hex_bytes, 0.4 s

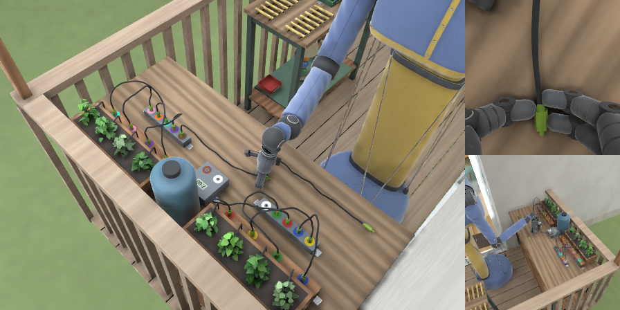R 110 1371 870, -10 99 3, 28 0 96, 8, tips 0 -19 158, 15 7 160, -15 16 159. Base. Camera 2195, 0 81 58, 100 0 0

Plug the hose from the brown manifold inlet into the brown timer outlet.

8058017B6800800800FFF80088E7968007897A880078E7B2800800800
